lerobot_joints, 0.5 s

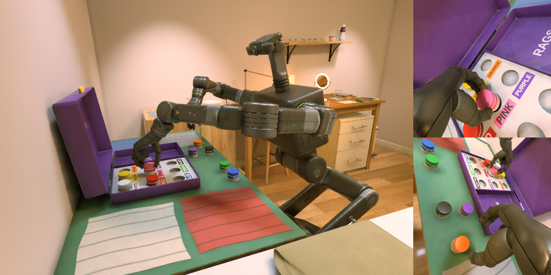R joints 127 80 -91 130 103 -67 7, 411 -243 124, 0 0 -100, 71 70 0, 61, tips 15 9 124, 24 85 125, 6 85 125, -10 40 67, -22 39 60. L joints 117 24 -99 76 83 -57 32, 674 51 79, 0 0 -100, -90 43 0, 34, tips 14 -22 124, 23 -71 126, 6 -71 125, -10 -43 56, -22 -42 51. Torso joints 130. Base. Camera 711 907 440, -28 -91 -31, -95 31 -4
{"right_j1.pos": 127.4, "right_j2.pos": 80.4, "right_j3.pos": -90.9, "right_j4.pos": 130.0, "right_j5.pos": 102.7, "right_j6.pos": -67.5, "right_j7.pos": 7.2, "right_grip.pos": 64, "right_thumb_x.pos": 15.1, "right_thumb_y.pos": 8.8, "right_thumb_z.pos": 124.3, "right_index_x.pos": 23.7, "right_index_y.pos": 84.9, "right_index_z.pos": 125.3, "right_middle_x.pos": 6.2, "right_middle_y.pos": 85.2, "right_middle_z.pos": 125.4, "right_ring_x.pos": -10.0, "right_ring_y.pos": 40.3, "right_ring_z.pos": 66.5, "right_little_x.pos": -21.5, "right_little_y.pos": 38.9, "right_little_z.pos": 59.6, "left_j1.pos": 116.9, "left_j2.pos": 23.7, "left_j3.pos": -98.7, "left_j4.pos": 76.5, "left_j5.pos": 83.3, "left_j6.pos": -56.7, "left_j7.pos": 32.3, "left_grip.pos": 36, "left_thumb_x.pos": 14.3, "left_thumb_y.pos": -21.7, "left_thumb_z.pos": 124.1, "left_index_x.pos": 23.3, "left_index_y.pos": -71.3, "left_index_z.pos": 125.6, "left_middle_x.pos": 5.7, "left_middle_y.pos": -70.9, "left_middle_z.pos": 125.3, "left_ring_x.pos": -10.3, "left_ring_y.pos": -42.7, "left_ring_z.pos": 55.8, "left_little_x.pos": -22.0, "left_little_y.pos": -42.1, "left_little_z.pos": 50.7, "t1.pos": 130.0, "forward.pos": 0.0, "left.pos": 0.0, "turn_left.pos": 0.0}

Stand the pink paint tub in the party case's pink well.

{"right_j1.pos": 127.3, "right_j2.pos": 80.4, "right_j3.pos": -91.0, "right_j4.pos": 130.0, "right_j5.pos": 102.6, "right_j6.pos": -67.3, "right_j7.pos": 7.2, "right_grip.pos": 64, "right_thumb_x.pos": 15.2, "right_thumb_y.pos": 8.5, "right_thumb_z.pos": 124.3, "right_index_x.pos": 23.7, "right_index_y.pos": 85.1, "right_index_z.pos": 125.3, "right_middle_x.pos": 6.0, "right_middle_y.pos": 85.1, "right_middle_z.pos": 125.3, "right_ring_x.pos": -10.1, "right_ring_y.pos": 40.4, "right_ring_z.pos": 66.7, "right_little_x.pos": -21.0, "right_little_y.pos": 39.3, "right_little_z.pos": 59.2, "left_j1.pos": 116.0, "left_j2.pos": 23.7, "left_j3.pos": -100.4, "left_j4.pos": 77.0, "left_j5.pos": 82.4, "left_j6.pos": -54.7, "left_j7.pos": 33.4, "left_grip.pos": 21, "left_thumb_x.pos": 15.8, "left_thumb_y.pos": -38.2, "left_thumb_z.pos": 120.5, "left_index_x.pos": 22.4, "left_index_y.pos": -63.0, "left_index_z.pos": 124.1, "left_middle_x.pos": 5.8, "left_middle_y.pos": -62.4, "left_middle_z.pos": 123.1, "left_ring_x.pos": -10.0, "left_ring_y.pos": -42.1, "left_ring_z.pos": 55.9, "left_little_x.pos": -21.5, "left_little_y.pos": -41.6, "left_little_z.pos": 51.0, "t1.pos": 130.8, "forward.pos": 0.0, "left.pos": -0.1, "turn_left.pos": 0.0}
